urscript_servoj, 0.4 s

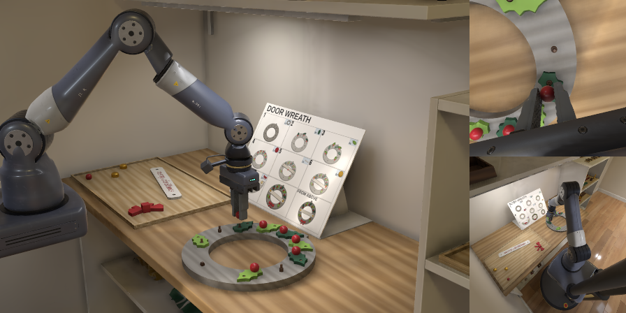R joints 29 54 77 0 50 -32, 505 -251 868, 0 0 -100, -4 100 0, 20. Torso joints 538. Base. Camera -244 -1414 1460, 51 80 -30, 84 -54 -3
servoj([0.5135, 0.9358, 1.3430, 0.0008, 0.8676, -0.5524])
rq_move(209)
set_torso([0.538])
set_base([0.000, 0.000, 0.0000])

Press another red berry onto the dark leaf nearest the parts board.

servoj([0.5119, 0.9387, 1.3444, 0.0007, 0.8626, -0.5505])
rq_move(231)
